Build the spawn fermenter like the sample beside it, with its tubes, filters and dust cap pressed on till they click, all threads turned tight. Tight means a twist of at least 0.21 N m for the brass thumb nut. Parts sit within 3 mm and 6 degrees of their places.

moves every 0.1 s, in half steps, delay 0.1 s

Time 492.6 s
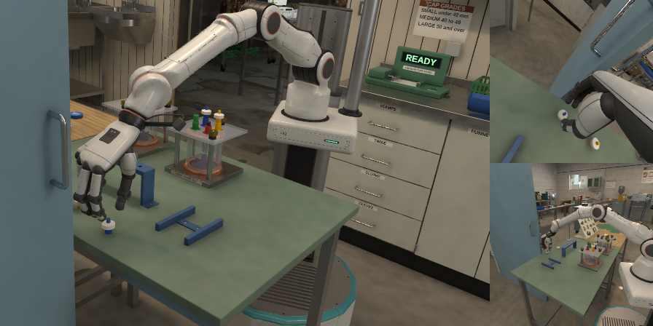C522 R437638501500600501440501420040t521536677i534597678m509597678r486557594l470556584e514535605

R501508501501500501500
R501508501
R501508501
R501508501
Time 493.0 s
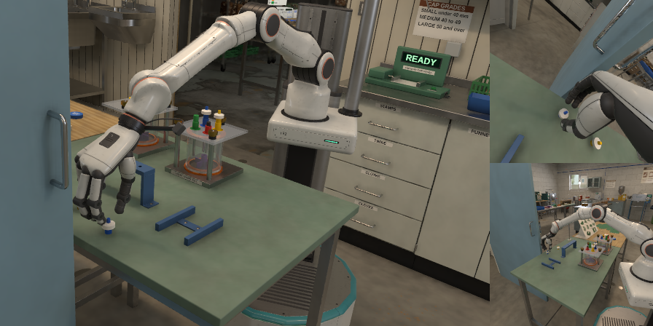C522 R437641501500600501440501420040t521536677i534597678m509597678r486557594l470556584e514536604

R501508501
R501508501
R501508501
R501508501
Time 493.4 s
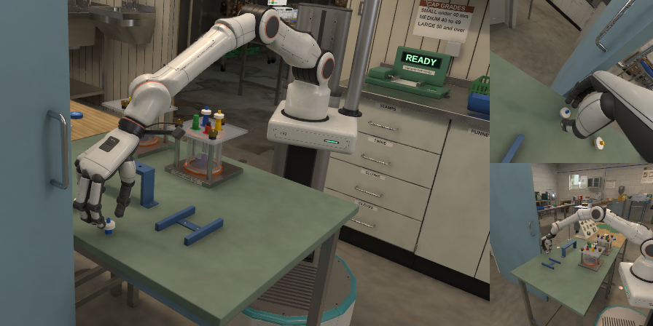C522 R437643501500600501440501420040t521536677i534597678m509597678r486557594l470556584e514538604

R501508501
R501508501
R501508501
R501508501
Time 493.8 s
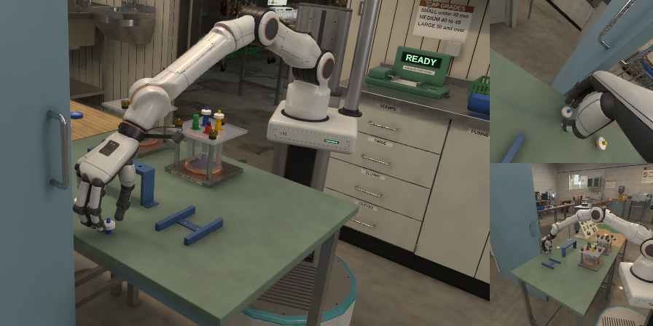C522 R437646501500600501440501420040t521536677i534597678m509597678r486557594l470556584e513539603

hold
hold
hold
Rt500507500i500495500m500495500
hold
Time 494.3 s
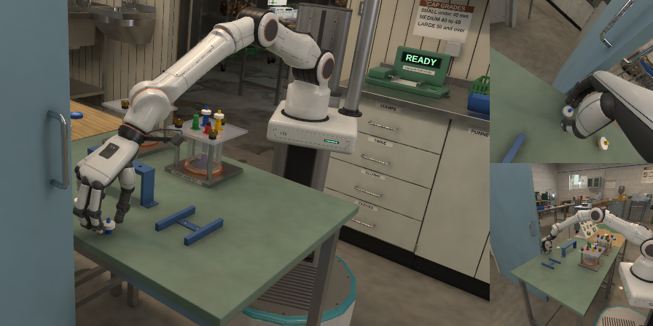C522 R437647501500600501440501420040t521536677i534597678m509597678r486557594l470556584e513539603

Rt500506500i500495500m500495500
Rt500505500i500495500m500495500
Rt500504500i500495500m500495500
Rt500505500i500495500m500495500
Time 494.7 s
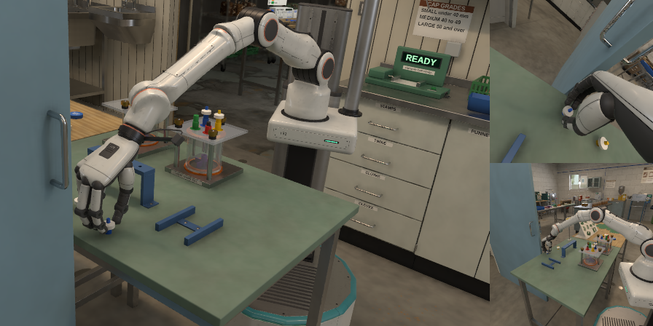C522 R437647501500600501440501420025t521544677i534590678m509590678r486557594l470556584e513539603

Rt500499500i499500500m500495500
Rt501505498i499497499m499499499
Rt501511497i499495498m499497498r500501497l500500497
Rt501514496i499494498r500500496l501500496
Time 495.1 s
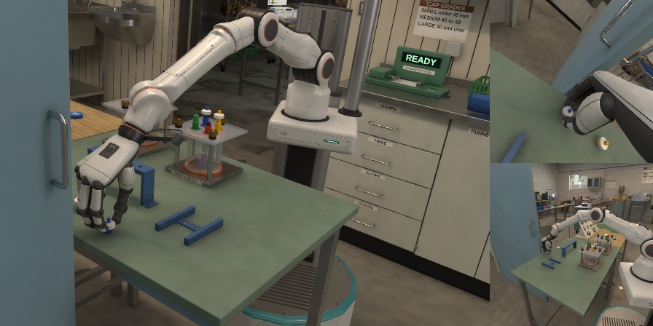C522 R437647501500600501440501420023t521544677i534589678m509587678r486557594l470556584e513539603

Rt501512497m500496498r500500496
Rr500500496l501501496
Ri499493498r500500496
Rr500500496l500501497
